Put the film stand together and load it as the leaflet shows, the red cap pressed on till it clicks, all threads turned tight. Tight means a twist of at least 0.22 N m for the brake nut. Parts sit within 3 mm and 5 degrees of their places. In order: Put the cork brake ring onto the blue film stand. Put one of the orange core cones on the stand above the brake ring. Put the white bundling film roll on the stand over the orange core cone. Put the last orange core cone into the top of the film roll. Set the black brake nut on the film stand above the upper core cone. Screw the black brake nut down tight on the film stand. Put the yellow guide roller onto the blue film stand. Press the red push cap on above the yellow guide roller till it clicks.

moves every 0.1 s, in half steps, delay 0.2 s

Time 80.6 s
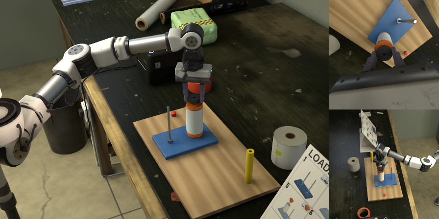C535 R510704548501600499406501534041e421664553

R500502500501608502500e503514501
R500502500501596502500
R500502500501576502500
R500502500501546502500
hold
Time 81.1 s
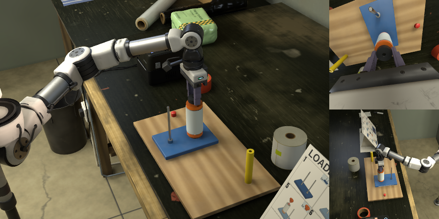C535 R510704548501600499471501596041e422666553

hold
R501502497501500502511
hold
hold
hold
hold
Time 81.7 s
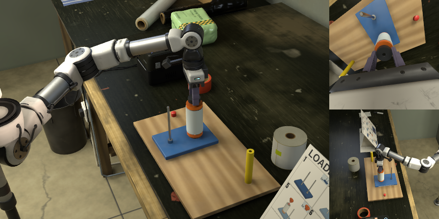C535 R510704548500600499484501599041e422667553

R499498503502480499500
R499498503502454499500
R500500500500428500500
R500500500500410500500
R500500500500400500500
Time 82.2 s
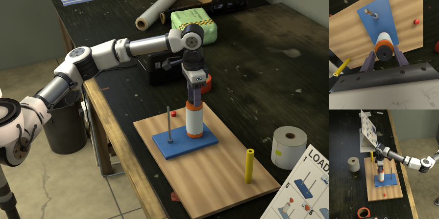C535 R510704548500600500469500595052e422666553

R500500500502398499500
R500500500502398499500
R500500500501398497500
R500500500499398498500
R500500500499398498500
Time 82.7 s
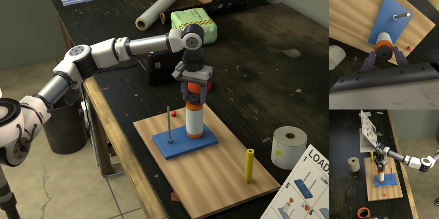C535 R510704548500600500407500536052e422664553

R500500500500398500500
R500500500500398500500
R500498500502398499500
R500500500502398499500
R500500500499398498500
